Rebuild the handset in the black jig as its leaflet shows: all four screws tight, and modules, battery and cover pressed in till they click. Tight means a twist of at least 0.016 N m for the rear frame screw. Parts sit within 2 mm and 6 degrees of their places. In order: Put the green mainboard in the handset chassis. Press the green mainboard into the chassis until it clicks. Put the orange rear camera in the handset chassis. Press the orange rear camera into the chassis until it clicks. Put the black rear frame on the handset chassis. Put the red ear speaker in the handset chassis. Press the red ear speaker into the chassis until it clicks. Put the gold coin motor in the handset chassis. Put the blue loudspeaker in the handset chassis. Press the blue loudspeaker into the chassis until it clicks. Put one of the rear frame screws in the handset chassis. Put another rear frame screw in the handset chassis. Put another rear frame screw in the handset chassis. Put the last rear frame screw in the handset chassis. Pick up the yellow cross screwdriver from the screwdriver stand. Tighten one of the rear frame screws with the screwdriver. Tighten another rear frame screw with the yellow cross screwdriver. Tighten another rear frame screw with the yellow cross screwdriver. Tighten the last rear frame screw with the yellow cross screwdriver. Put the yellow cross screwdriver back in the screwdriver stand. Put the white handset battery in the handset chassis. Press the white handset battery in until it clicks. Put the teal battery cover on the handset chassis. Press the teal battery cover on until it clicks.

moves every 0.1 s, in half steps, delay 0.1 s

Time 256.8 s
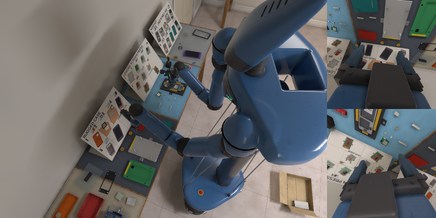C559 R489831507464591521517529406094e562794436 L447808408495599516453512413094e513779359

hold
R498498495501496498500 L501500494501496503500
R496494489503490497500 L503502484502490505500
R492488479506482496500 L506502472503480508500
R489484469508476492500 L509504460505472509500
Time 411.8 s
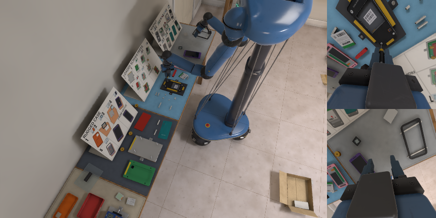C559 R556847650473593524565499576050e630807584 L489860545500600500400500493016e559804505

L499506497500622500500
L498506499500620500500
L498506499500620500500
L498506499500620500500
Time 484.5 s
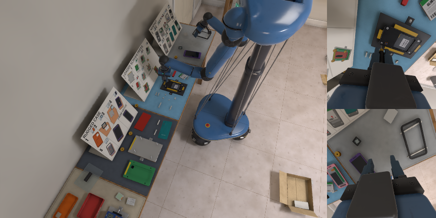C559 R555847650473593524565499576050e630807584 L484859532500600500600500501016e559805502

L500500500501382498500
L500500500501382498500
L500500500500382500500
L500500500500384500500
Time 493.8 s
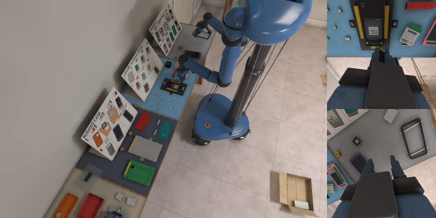C559 R556847650473593524565499576050e630807584 L519860533500600500570500571016e585807489

L498506499500610500500
L498506499500610500500
L500506500500610500500
L500506500500610500500
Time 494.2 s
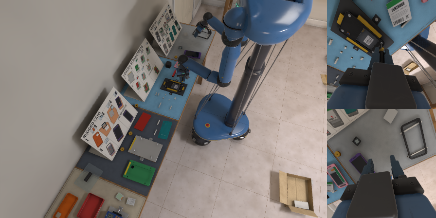C559 R555847650473593524565499576050e630807584 L519860533500600500600500496016e585807490

L500506500500610500500
L501506498502610501500
L501506498502610501500
L500506500500610500500
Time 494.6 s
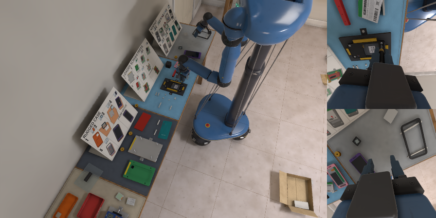C559 R555847650473593524565499576050e630807584 L519860532500600501565501424016e586807489

L499506502498610499500
L500506500500610500500
L500506500500610500500
L500506500500602500500
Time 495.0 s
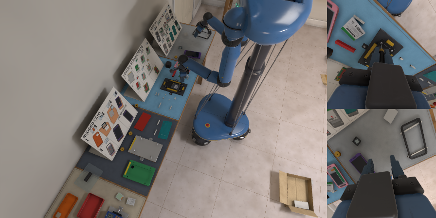C559 R555847650473593524565499576050e630807584 L519860533500600500487500401016e585807489

L500506500500564500500
L500506500500524500500
hold
hold
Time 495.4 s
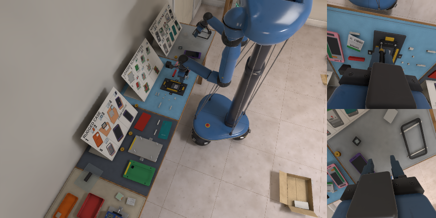C559 R555847650473593524565499576050e630807584 L519860533500600500459500409016e585807489

L500498500
L500492500500492500500
L500492500500450500500
L500496500500406500500
L501498498500386500500
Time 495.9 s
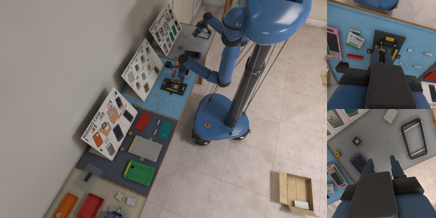C559 R555847650473593524565499576050e630807584 L519859533500600500485500401016e585808489

L501500498500384500500
L500500500500384500500
L500500500500382500500
L500500500500382500500
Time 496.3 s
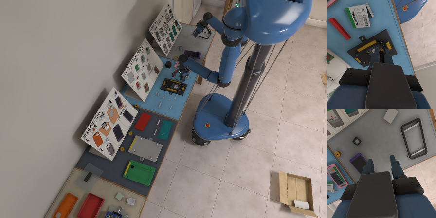C559 R555847650473593524565499576050e630807584 L519859533500600500567500426016e585807489

L501500498500382500500
L501498498500382500500
L500498500500382500500
L502500501500382500500
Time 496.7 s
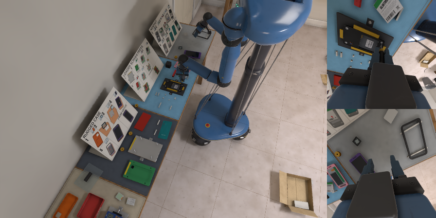C559 R555847650473593524565499576050e630807584 L519859532500600500600500495016e586807489

L502500501500382500500
L500500500500382500500
L500500500500382500500
L500500500500382500500
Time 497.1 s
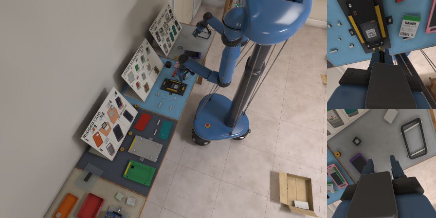C559 R555847650473593524565499576050e630807584 L519859532500600500557500582016e586807489

L499498502500382500500
L499498502500382500500
L500500500500382500500
L500500500500382500500
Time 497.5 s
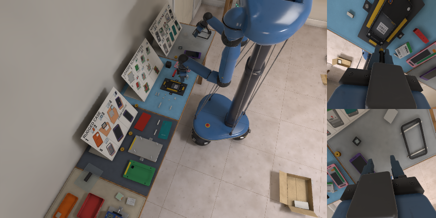C559 R555847650473593524565499576050e630807584 L519859533500600500471500596016e585807489

L500500500502384501500
L500500500502384501500
L500500500500390500500
L500506500500432500500
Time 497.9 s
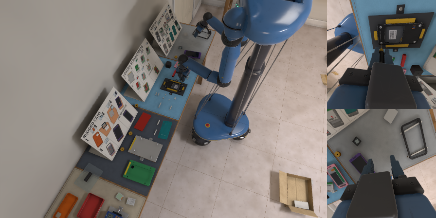C559 R555847650473593524565499576050e630807584 L519859533500600500408500538016e585807489

L500512500500484500500
L501510498500546500500
L500508500500594500500
L500506500500616500500
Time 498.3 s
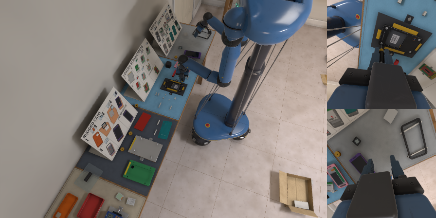C559 R556847650473593524565499576050e630807584 L519860533500600500410500543016e585807489

L500506500500620500500
L500506500500620500500
L500506500500620500500
L500506500500620500500
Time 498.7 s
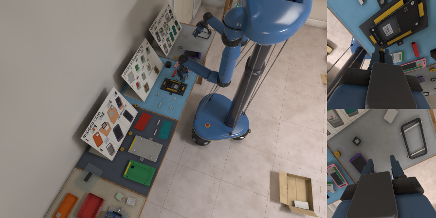C559 R555847650473593524565499576050e630807584 L519860533500600500477500597016e585807489

L500506500500620500500
L500506500500620500500
L499506497502620501500
L499506497502620501500
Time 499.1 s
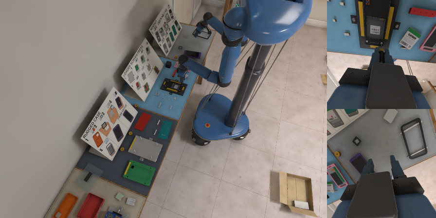C559 R555847650473593524565499576050e630807584 L519860533500600500562500579016e586807489

L498506499500620500500
L497506501498620499500
L498506499500620500500
L498506499502620501500
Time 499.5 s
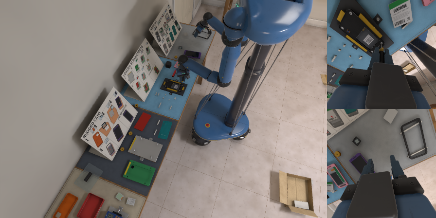C559 R556847650473593524565499576050e630807584 L519860533501600500600499501016e585807490

L501506498501620503500
L500506500499620502500
L500506500499620502500
L500506500500620500500
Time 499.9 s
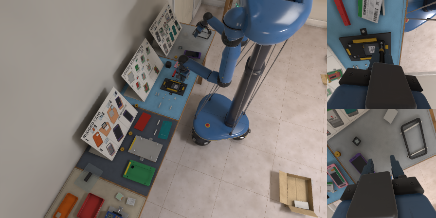C559 R556847650473593524565499576050e630807584 L519860533500600500563500422016e585807489

L500506500500620500500
L500506500500620500500
L500506500500612500500
L500506500500570500500
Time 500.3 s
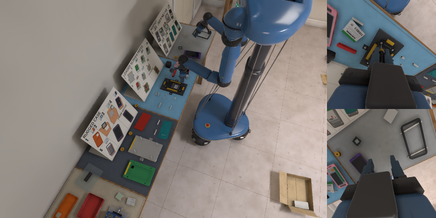C559 R555847650473593524565499576050e630807584 L519860533500600500479500402016e585807489

L500506500500526500500
hold
hold
L500500500
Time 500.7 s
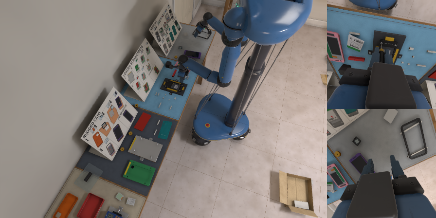C559 R555847650473593524565499576050e630807584 L519860533500600500460500409016e585807489

L500492500500492500500
L501492498500452500500
L501496498500406500500
L501498498500386500500
L500498500500384500500
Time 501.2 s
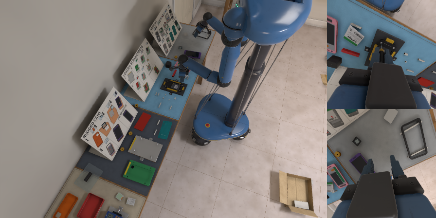C559 R555847650473593524565499576050e630807584 L519859532500600500507500400016e586807489

L500500500500382500500
L500500500500382500500
L502500501500382500500
L502500501500382500500
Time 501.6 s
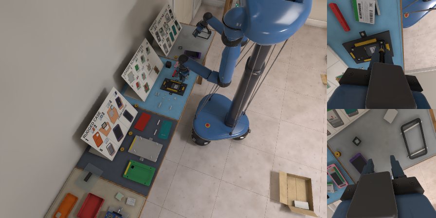C559 R555847650473593524565499576050e630807584 L519859532500600500575500434016e586807489

L501500498501384498500
L498500499501382498500
L500498500500382500500
L499498502498382499500
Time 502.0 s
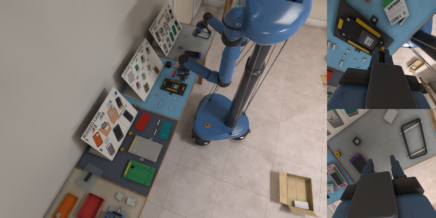C559 R555847650473593524565499576050e630807584 L519859532500600500596500528016e586807489

L502500501500382500500
L502500501500382500500
L500500500500382500500
L500500500500382500500
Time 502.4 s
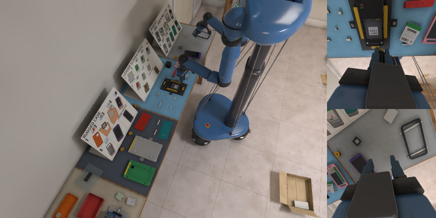C559 R555847650473593524565499576050e630807584 L519859533500600500537500593016e585807489

L500500500500382500500
L500498500500382500500
L499498502500384500500
L499500502500384500500
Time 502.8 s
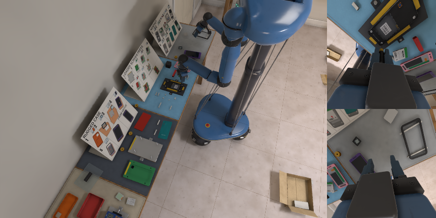C559 R555847650473593524565499576050e630807584 L519859533500600500461500592016e585807489

L500500500500382500500
L500500500500390500500
L500506500500432500500
L500514500500484500500
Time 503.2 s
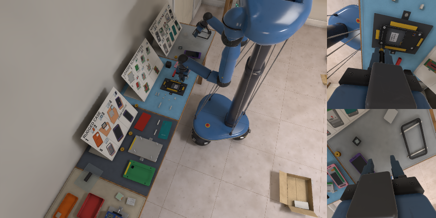C559 R555847650473593524565499576050e630807584 L519859533501600500403501524016e585808490

L500510500500546500500
L501506498501594503500
L501506498502614501500
L501506498500620500500
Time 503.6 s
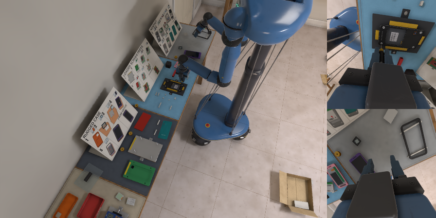C559 R556847650473593524565499576050e630807584 L519860533500600500421499562016e586807489

L500506500498620499500
L499506497500620500500
L500506500500620500500
L500506500499620502500
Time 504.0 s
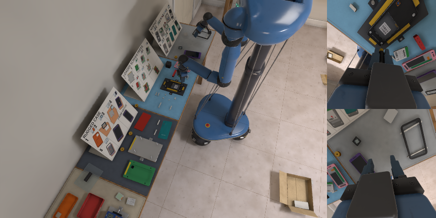C559 R555847650473593524565499576050e630807584 L519860533500600501499499600016e586807489

L498506499500620500500
L500506500500622500500
L498506499500620500500
L498506499500620500500
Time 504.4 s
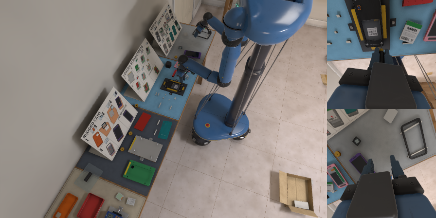C559 R555847650473593524565499576050e630807584 L519860533500600500578500563016e585807489

L500506500500620500500
L500506500500620500500
L500506500500620500500
L500506500500620500500
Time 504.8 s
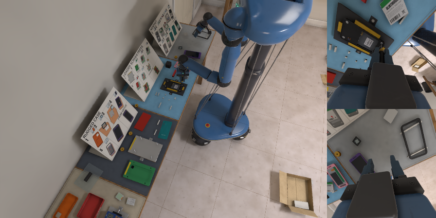C559 R555847650473593524565499576050e630807584 L519860533500600500598500478016e585807489

L501506498502620501500
L500506500500620500500
L500506500500620500500
L500506500500620500500
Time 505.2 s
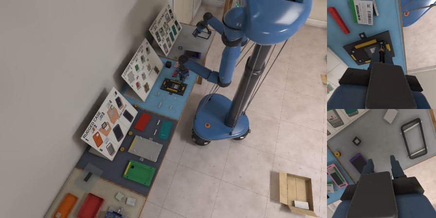C559 R555847650473593524565499576050e630807584 L519860533500600500544500410016e585807489

L500506500500620500500
L500506500500612500500
L500506500500570500500
L501506498500526500500
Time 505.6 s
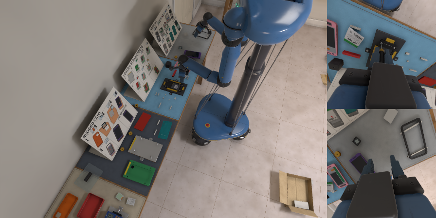C559 R555847650473593524565499576050e630807584 L519860533500600500464500407016e585807489

hold
hold
L500500500
L501492498500492500500
L500492500500450500500
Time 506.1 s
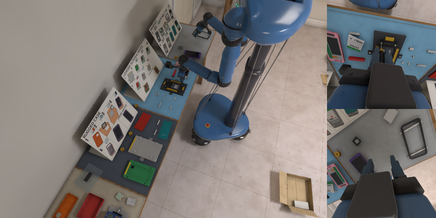C559 R555847650473593524565499576050e630807584 L519860533500600500460500408016e586808489

L500496500500406500500
L500498500500388500500
L501498498500384500500
L501500498500382500500
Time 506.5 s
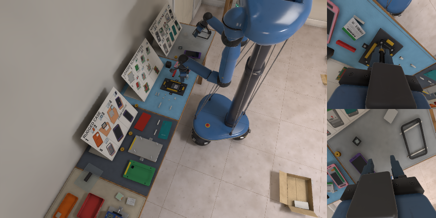C559 R555847650473593524565499576050e630807584 L519859533500600500528500404016e586807489

L500500500500382500500
L500500500501382498500
L500500500501382498500
L500500500500382500500
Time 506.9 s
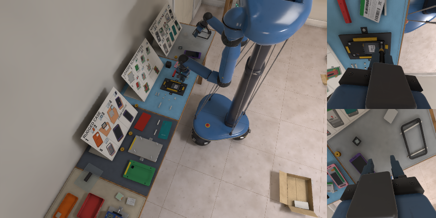C559 R555847650473593524565499576050e630807584 L519859532500600500593500462016e586807489

L500500500500384500500
L502498501500382500500
L502498501500382500500
L502500501500382500500
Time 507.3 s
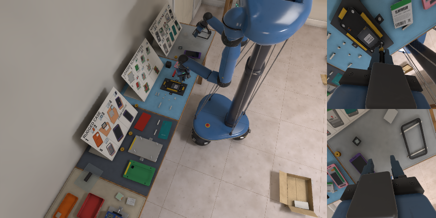C559 R555847650473593524565499576050e630807584 L519859533500600500587500549016e586807489

L500500500500382500500
L498500499501382498500
L500500500501382498500
L502500501500382500500
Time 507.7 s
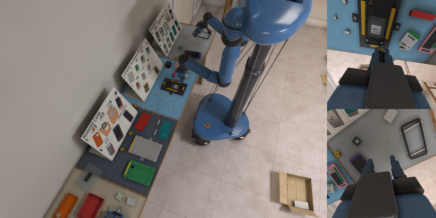C559 R555847650473593524565499576050e630807584 L519859533500600500516500599016e585807489

L500500500500382500500
L500498500500382500500
L500498500500382500500
L500500500500382500500
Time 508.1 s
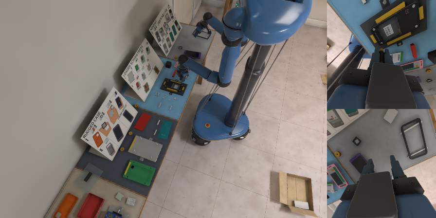C559 R555847650473593524565499576050e630807584 L519859533500600500433500574016e585807489

L500502500500390500500
L500506500500434500500
L500512500500486500500
L500510500500546500500
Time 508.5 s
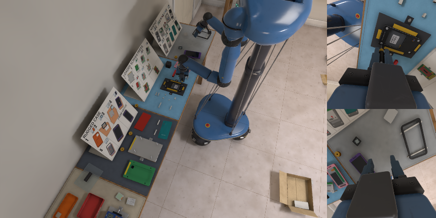C559 R555847650473593524565499576050e630807584 L519860533500600500402500521016e585807489

L500506500500594500500
L500506500500614500500
L500506500500618500500
L500506500500620500500
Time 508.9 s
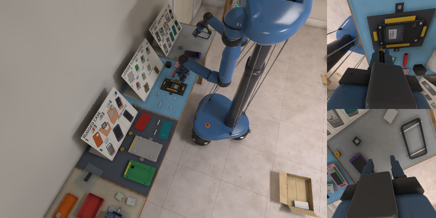C559 R556847650473593524565499576050e630807584 L519860533500600500437500578016e585807489

L500506500500620500500
L500506500500620500500
L500506500500620500500
L500506500500620500500
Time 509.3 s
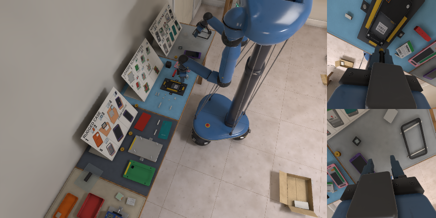C559 R556847650473593524565499576050e630807584 L519860533500600500521500598016e585807489

L500506500500620500500
L500506500500620500500
L498506499501620498500
L498506499501620498500
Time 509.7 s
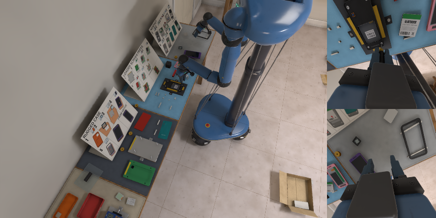C559 R555847650473593524565499576050e630807584 L519860533500600500590500544016e585807489

L499506497502620501500
L498506499502620501500
L500506500500622500500
L500506500499620502500
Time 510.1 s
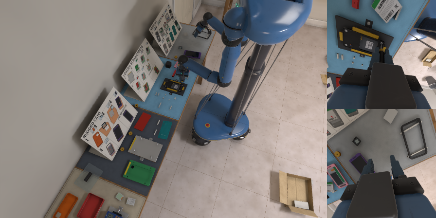C559 R556847650473593524565499576050e630807584 L519860532500600501595500468016e585807489

L500506500499620502500
L500506500500620500500
L500506500500620500500
L500506500500620500500
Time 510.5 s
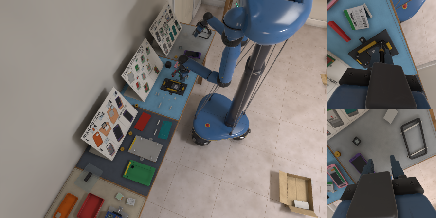C559 R555847650473593524565499576050e630807584 L519860533500600500523500403016e585807489

L500506500500612500500
L500506500500570500500
L500506500500526500500
hold
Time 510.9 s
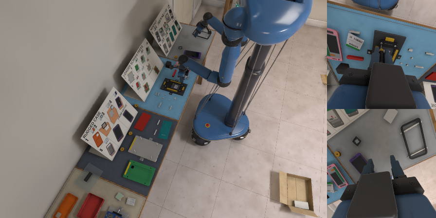C559 R555847650473593524565499576050e630807584 L519860533500600500461500408016e585807489

hold
L500500500
L500492500500492500500
L500492500500452500500
L500496500500406500500
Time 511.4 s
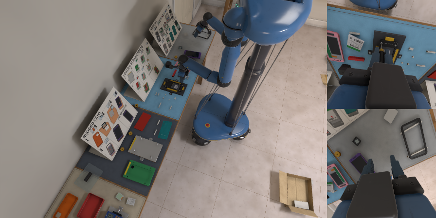C559 R555847650473593524565499576050e630807584 L519859533500600500467500406016e585808489

L501498498500386500500
L501498498500384500500
L501500498500384500500
L500500500500382500500
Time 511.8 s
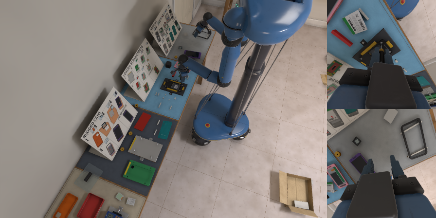C559 R555847650473593524565499576050e630807584 L519859532500600500549500413016e586807489

L500500500500382500500
L500500500500382500500
L502500501500382500500
L502500501500382500500
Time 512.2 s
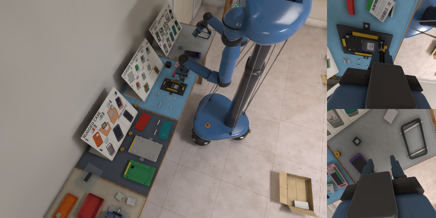C559 R555847650473593524565499576050e630807584 L519859532500600500599500484016e586807489

L500498500501382498500
L498498499501382498500
L500500500500382500500
L502500501500382500500
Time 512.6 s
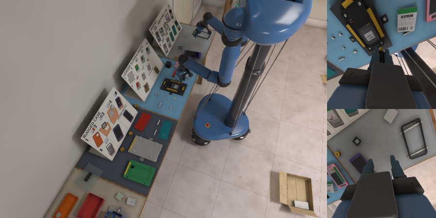C559 R555847650473593524565499576050e630807584 L519859532500600500574500567016e585807489

L502500501500382500500
L500500500500382500500
L500500500500382500500
L500498500500382500500
